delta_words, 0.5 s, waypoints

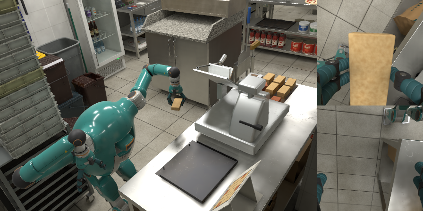R -413 929 853, 0 100 0, 55 0 84, 126, tips 0 -75 146, 12 74 147, -12 74 147. L 3 1036 1540, 0 100 0, 96 0 -26, 49, tips 0 33 145, 12 -33 146, -12 -33 146. Base. Camera 1190, -6 56 83, 99 12 0

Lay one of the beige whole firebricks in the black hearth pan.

R right 0i500500500 L up 1 close 15t500474492i500522495m500521495 B504472505
